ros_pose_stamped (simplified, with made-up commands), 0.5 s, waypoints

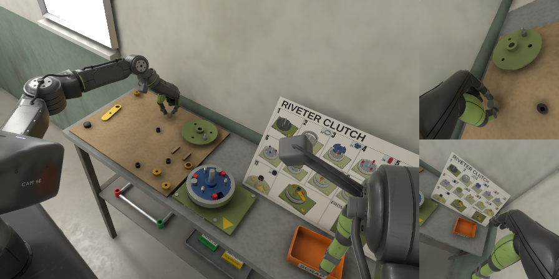R 358 -338 382, 0 0 -100, 100 0 0, 96, tips 15 -12 123, 21 106 124, 4 106 125, -13 107 122, -28 104 102. L 636 347 39, 0 1 -100, -79 61 1, 7, tips 15 -30 124, 16 -60 125, 7 -44 73, -10 -40 65, -21 -39 59. Base. Camera 79 -305 736, 56 44 -70, 67 -74 7
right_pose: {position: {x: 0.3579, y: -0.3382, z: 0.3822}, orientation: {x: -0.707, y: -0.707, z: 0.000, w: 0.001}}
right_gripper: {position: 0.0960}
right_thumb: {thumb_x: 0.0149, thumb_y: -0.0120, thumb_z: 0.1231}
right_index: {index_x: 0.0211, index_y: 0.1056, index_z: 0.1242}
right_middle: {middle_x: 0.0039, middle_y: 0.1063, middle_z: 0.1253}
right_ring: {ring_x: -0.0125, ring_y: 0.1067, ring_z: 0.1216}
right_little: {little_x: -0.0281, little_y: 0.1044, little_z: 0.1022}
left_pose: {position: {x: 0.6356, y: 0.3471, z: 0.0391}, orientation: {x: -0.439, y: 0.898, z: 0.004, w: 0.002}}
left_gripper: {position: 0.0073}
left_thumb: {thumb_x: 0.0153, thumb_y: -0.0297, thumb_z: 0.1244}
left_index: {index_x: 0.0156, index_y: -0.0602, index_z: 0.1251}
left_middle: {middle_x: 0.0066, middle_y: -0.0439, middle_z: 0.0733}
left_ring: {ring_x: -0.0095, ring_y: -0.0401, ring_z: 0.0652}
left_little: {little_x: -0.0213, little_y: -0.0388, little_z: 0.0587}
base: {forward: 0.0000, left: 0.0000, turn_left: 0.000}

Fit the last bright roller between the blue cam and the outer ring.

right_pose: {position: {x: 0.3576, y: -0.3381, z: 0.3824}, orientation: {x: -0.707, y: -0.707, z: 0.000, w: 0.002}}
left_pose: {position: {x: 0.6238, y: 0.3190, z: 0.0691}, orientation: {x: -0.413, y: 0.911, z: 0.004, w: 0.002}}
left_gripper: {position: 0.0000}
left_thumb: {thumb_x: 0.0164, thumb_y: -0.0464, thumb_z: 0.1192}
left_index: {index_x: 0.0179, index_y: -0.0461, index_z: 0.1200}
left_middle: {middle_x: 0.0067, middle_y: -0.0441, middle_z: 0.0675}
left_ring: {ring_x: -0.0094, ring_y: -0.0400, ring_z: 0.0592}
left_little: {little_x: -0.0198, little_y: -0.0388, little_z: 0.0546}
base: {forward: 0.0000, left: 0.0002, turn_left: 0.000}
